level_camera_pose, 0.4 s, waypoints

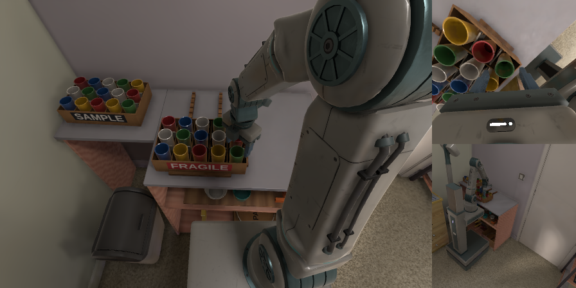R 71 559 392, 0 100 1, 68 1 -73, 67. Base. Head 0 54. Camera 685, 0 81 58, 100 0 0
R518640348500600501568501427067 B500500500 E500500

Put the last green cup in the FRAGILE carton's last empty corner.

R513620353491599492568500427067 E501500
